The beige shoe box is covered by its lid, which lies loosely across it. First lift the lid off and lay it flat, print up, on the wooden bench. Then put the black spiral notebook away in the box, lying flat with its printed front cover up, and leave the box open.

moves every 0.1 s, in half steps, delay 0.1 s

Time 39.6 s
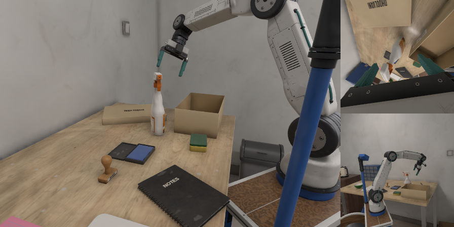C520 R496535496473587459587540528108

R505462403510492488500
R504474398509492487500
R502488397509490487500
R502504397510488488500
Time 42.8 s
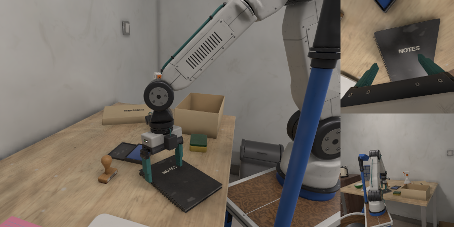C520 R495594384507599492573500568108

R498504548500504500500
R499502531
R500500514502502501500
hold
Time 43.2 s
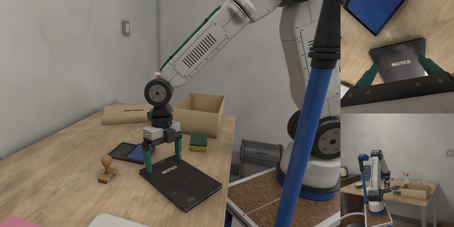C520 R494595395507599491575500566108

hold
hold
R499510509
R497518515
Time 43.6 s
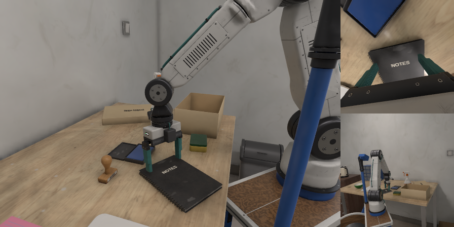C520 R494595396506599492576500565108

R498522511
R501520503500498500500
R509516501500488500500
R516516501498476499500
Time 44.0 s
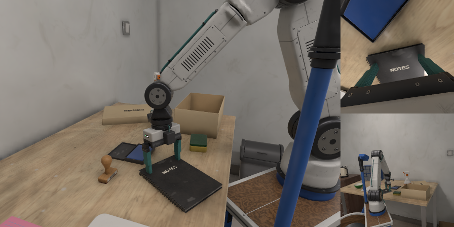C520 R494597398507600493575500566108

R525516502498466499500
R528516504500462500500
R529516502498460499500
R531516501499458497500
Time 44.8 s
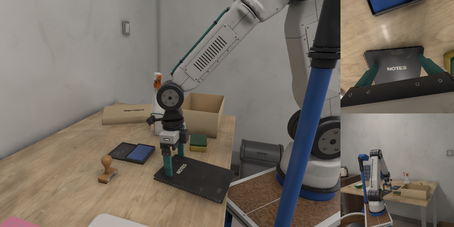C520 R504597398508600497531500595108

R538516496500458496500
R538516496500458496500
R539516499500460496500
R539516499500460496500
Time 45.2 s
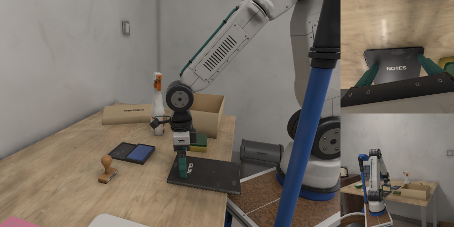C520 R510597398508600500502500600108

R540516497500460496500
R540516497500462496500
R534516498500466496500
R529516499502474497500
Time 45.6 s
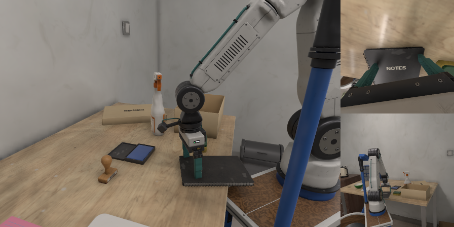C520 R517597397509600502474500597108

R517516499502484497500
hold
hold
R512516503502486497500
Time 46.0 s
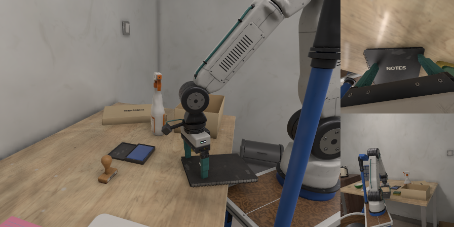C520 R519597397509600503466500594108

R520516506502474497500
R526516507503468495500
R528516508503464495500
R527516506503464495500
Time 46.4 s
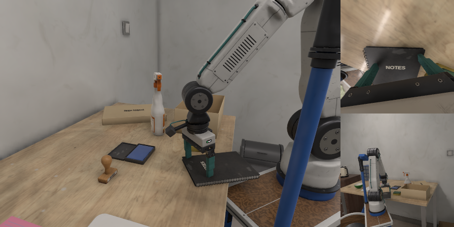C520 R522597398509599505450500587108

R527516506504462493500
R526516507506462494500
R526516507505462496500
R526516507505462496500
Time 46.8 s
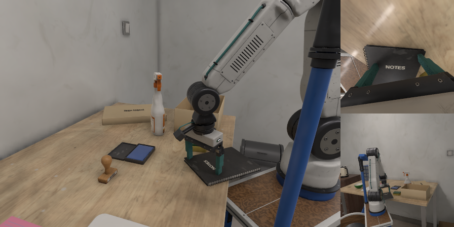C520 R526597399509599509429500571108

R526516507505462496500
R525516509505462496500
R526516507505462496500
R523516505504468498500
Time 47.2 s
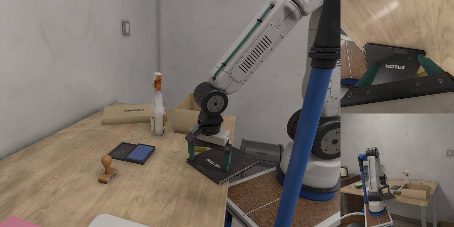C520 R531597400508599513413500550108

R518516505504474498500
R513516506504484498500
R509516504503490499500
hold
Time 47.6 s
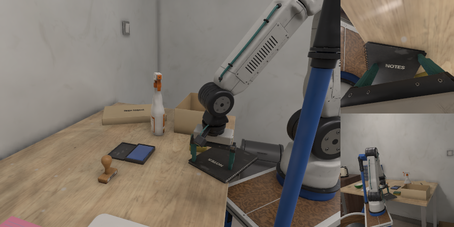C520 R533597401506599515407500538108

hold
hold
R503490502
R505464503501498498493
R513454513494508494500
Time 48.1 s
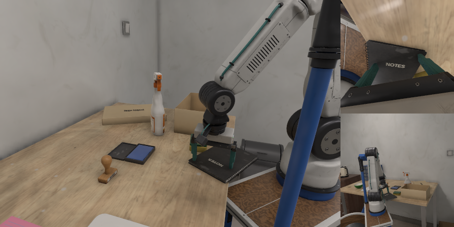C520 R534595401507599516407500537108

R527462524488518490484
R538474529484522488500
R543478530481524485480
R543480530479526484500
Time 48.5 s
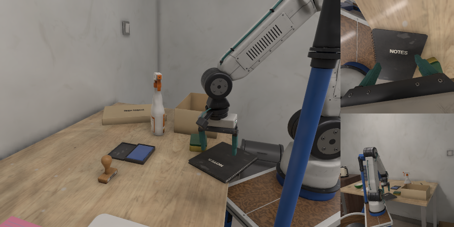C520 R540588406516599504413512548084

R543482530480526487492
R541484529480526487500
R542484527477524488492
R540484526477524488500
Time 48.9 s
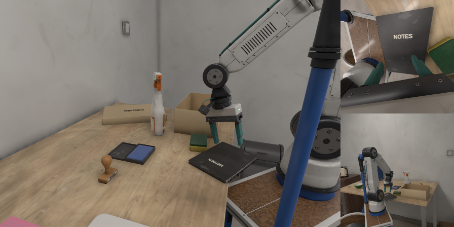C520 R549584413524596484426529561068

R540484526478526490488
R538486522478526490500
R539490520476524489500
R536492521476524489500
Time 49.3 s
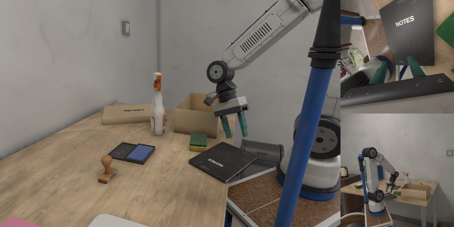C520 R558580418525589461442546567056

R535494520475524491500
R534498517475524491500
R532500516475524491500
R529504514477522492500
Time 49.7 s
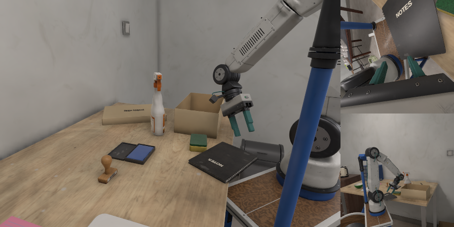C520 R566579422521578441458562566056

R525508513475522494500
R524510511474522493500
R522512510474522493500
R518514509473524494500
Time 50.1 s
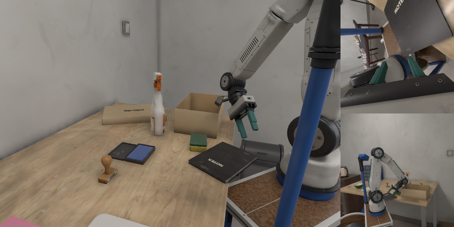C520 R571581425513563423472576558056

R516516508473524494500
R513518506474522495500
R511520505474522495500
R508522505474524495500
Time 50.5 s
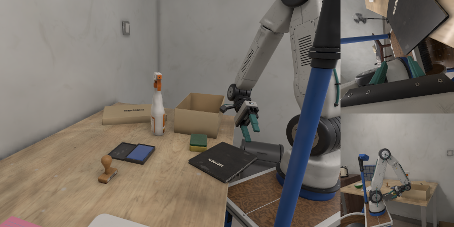C520 R575585427500546411485588545056

R506524506474524495500
R504524505473522497500
R501526506473522497500
R496526507473524497500
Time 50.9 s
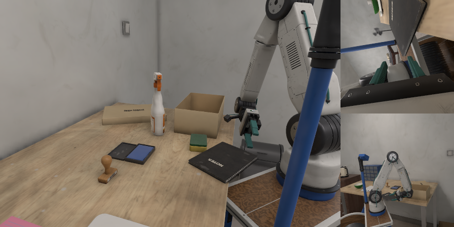C520 R576590428484527405494596528056

R493528507473524497500
R487530509473522497500
R484530506475520498500
R484522495482514498500
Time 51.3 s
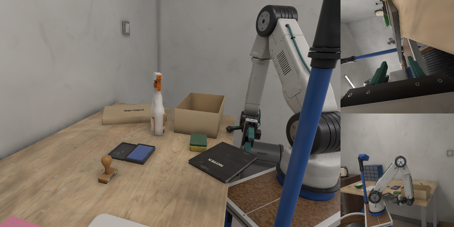C520 R574597430468507406499600508056

R485512486489506498500
R490504486496504500500
R495502492
hold
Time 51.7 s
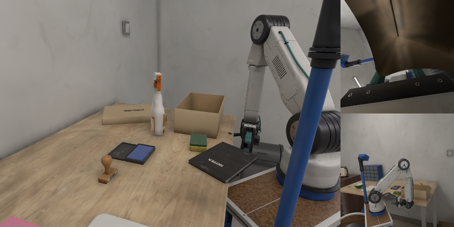C520 R571599427462500407500600500056

R498500499
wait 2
R494500487
R487500473
R486500467
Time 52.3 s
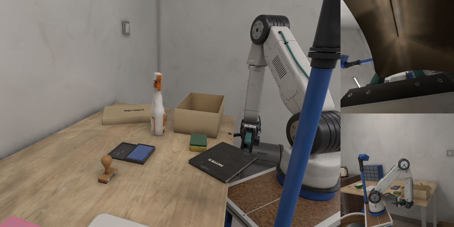C520 R570599426462501407500600500056

R487498468
R486498470
R487500473
R492500483
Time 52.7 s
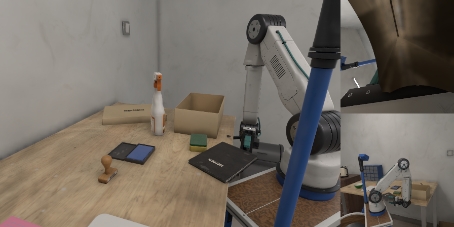C520 R567599419462501407500600500056

R499500494
hold
R500500500500500500460
R500500500500500500460
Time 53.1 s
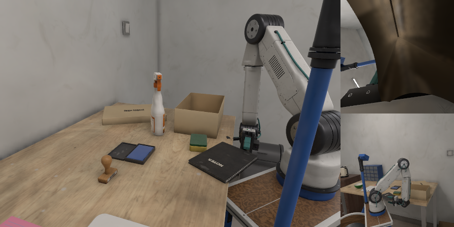C520 R566599417462501407500600501056

R500500500500500500460
hold
R500500500500500500474
hold
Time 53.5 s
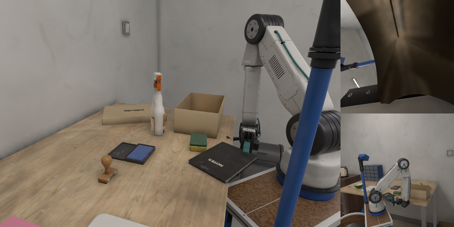C520 R566599417462501407500600501016

hold
hold
hold
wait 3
R514474511495500504500
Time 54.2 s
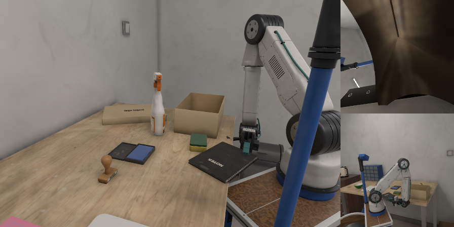C520 R566599417462500407500600500013

R525446523493500507500
R518422528498502506500
R502406527502504501500
R489400524507504497500
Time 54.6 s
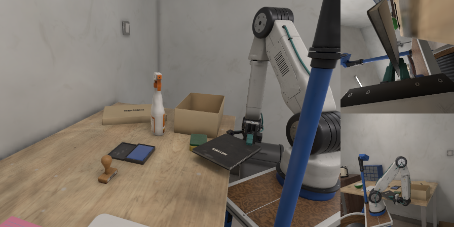C520 R569589421462498408498600499013

R479402522512502493500
R478400519514498490500
R484400518513496487500
R490402520515492481500
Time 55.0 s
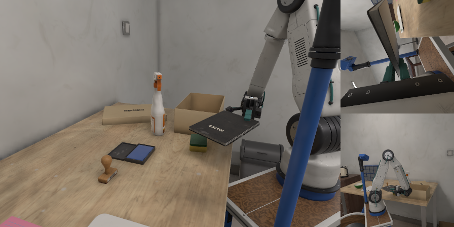C520 R566567426461509408505600508013

R491404521517490478500
R491414525518488479500
R491424530520486480500
R486434536523484479500
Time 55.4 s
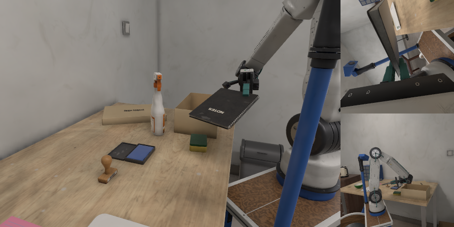C520 R564547431472529409521595524013

R484444544524484482500
R479452551522484484500
R478458557524482485500
R476464560526482486500
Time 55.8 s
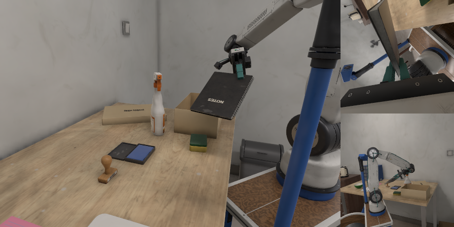C520 R561534441490550414531584545013

R475470565526482486500
R473474568526482486500
R472476570527484487500
R469480570529486488500
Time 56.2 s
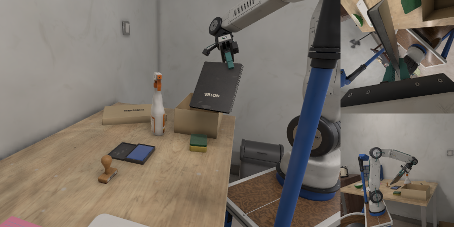C520 R555527455509567426533568566013

R465486573531486489500
R461490575531488489500
R461494572530490491500
R467496559524492492500
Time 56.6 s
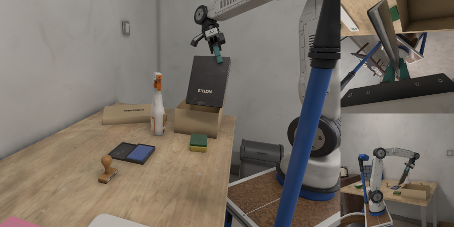C520 R547524472524581446532546583013

R477498543518494495500
R487498525511496498500
R494498510
hold
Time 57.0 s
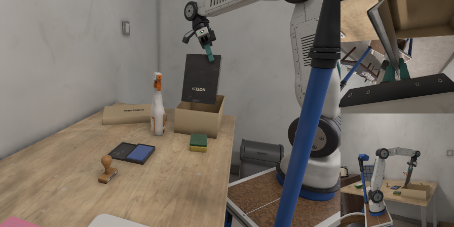C520 R542523482531586460530531590013

R502500501
hold
hold
R501524503493500503500
